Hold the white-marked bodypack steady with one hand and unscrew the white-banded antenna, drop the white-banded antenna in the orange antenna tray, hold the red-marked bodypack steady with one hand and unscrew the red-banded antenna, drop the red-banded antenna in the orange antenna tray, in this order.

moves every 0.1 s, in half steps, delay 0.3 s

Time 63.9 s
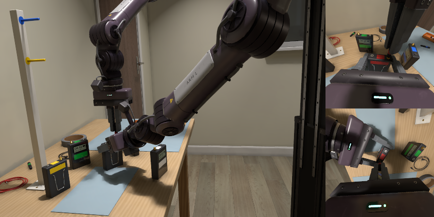C512 R459558459499600499401500510008e492441507 L452569457435541564570499571065e540489376

R502494498502406500500
R502490498502442500500
R504490497
R502494498500498500500
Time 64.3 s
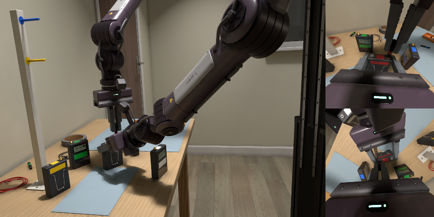C512 R459557459499600500422499437008e489435504 L452569457435541564570499571065e540489376

R502498500500500500500
hold
hold
R502472498500506502500
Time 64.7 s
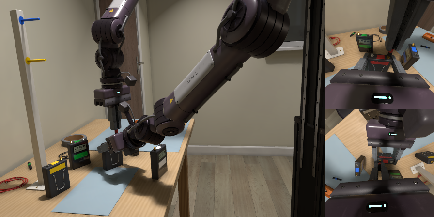C512 R459556459500600500441500419008e488432502 L452569457435540564570499571065e540489376

R501448506503518504500 L501500496498500500530
R506452548505548507500
R513472593506578511500
R515490613504590516500e541512595
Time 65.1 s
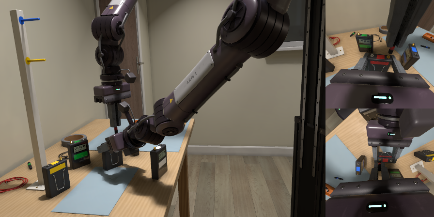C512 R459552459499600500438499421008e488431503 L452569457435540564570499571065e540489376

R516502619504592518500e549520590
R514510619503592520500
R513512613501592522500
R515514611499590524500
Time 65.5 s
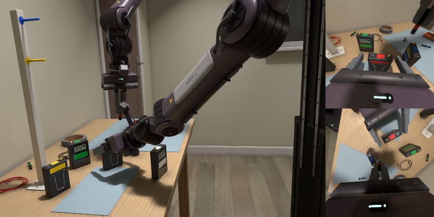C512 R461547479491599507405494469008e494428520 L452570457435541564570500571095e540489376

R515518611496588527500 L503494495
R513522613494588529500 L509480491
R513522613492588529500 L516464484
R515522611490586532500 L528448472500500498500
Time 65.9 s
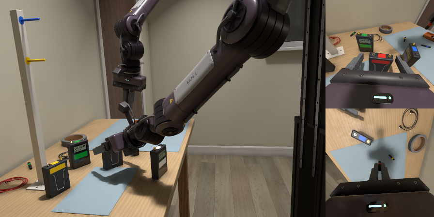C512 R464550505482597516410477537008e507431537 L452569457435541564570500571095e540489375

R515526611488584534500 L541438460495500495500e536500410
R515528609485584536500 L550436451486500486500e534490407
R515530607483584539500 L557440446477502477500e522478410
R513536607483582541500 L561440441472502472500
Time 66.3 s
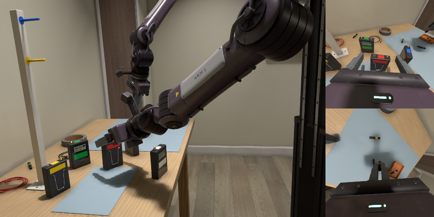C512 R466556531474593525460467586008e521434548 L457561452435543563570500571095e544490364

R512542603481578541500 L560442439472500472500
R510542587481568539500 L555446444476500475500
R509542565484556532500 L546454455479500479500
R507538533487542524500 L534466465484500484500
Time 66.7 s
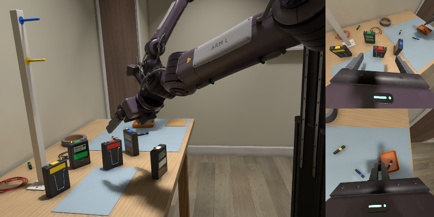C512 R469564556466588533529477593008e529437552 L470547440445564554570500571095e551485343

R503532506490526517500e485532482 L521476477488500489500
R499518496497512508500 L511488488495500493500
R499504496500504502500
hold
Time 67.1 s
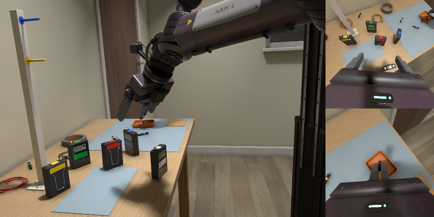C512 R470573568460584537566498575008e531444551 L479538431455578544570500571095e552480334

hold
hold
hold
R501506496
R501512496500500500518
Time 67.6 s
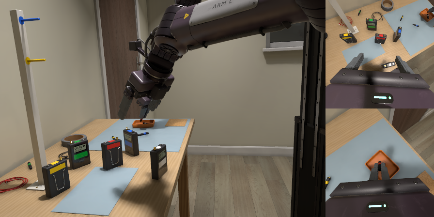C512 R470575568460583538568500573008e529447549 L479537431457579543570500571095e551480334

R504508497
hold
R502498498
hold
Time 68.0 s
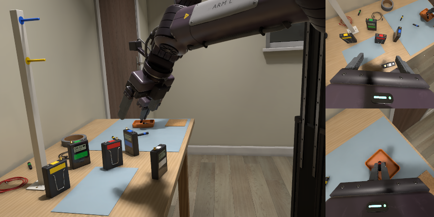C512 R470577568460583538568500573008e529448548 L479537431457580543570499571095e551480334

hold
R502492498
R502472498
R504446497500500502532
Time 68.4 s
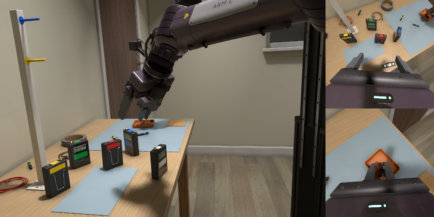C512 R470577568460583538568500573026e529448548 L479537431457579543570500571095e551480334

R507418495
R511400492500500500535
R516404488
R518422483
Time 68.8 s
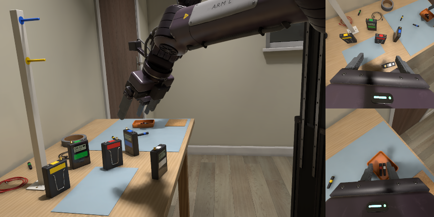C512 R470569567459583538568500573047e531443551 L479537431457580543570499571095e551480334

R516446484
R512466486
R507482491
R504494497
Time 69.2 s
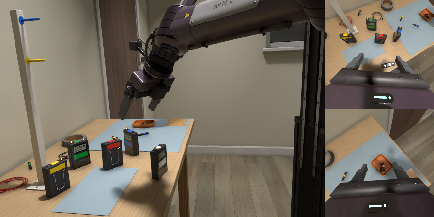C512 R474550565459583538568500573075e543430559 L479537431457579543570500571095e551480334

hold
hold
hold
hold
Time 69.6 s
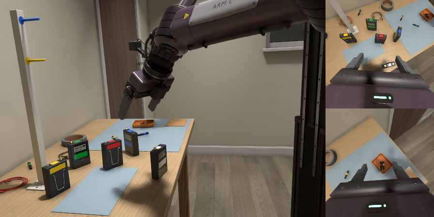C512 R475547563459583538568500573075e546428560 L479537431457580543570499571095e551480334

R504498497
hold
hold
hold
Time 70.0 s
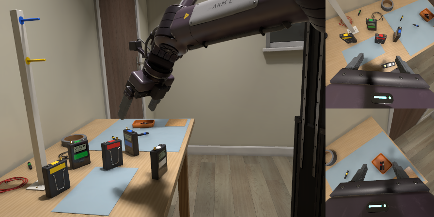C512 R475547564459583538568500573075e546427560 L479537431457579543570500571095e551480334

hold
hold
hold
hold
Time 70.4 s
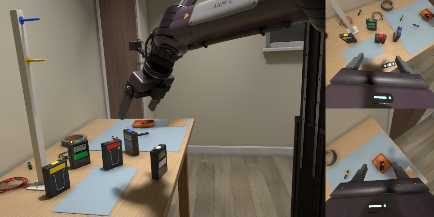C512 R475547564459583538568500573075e546427560 L479537431457580543570500571095e551480334

done
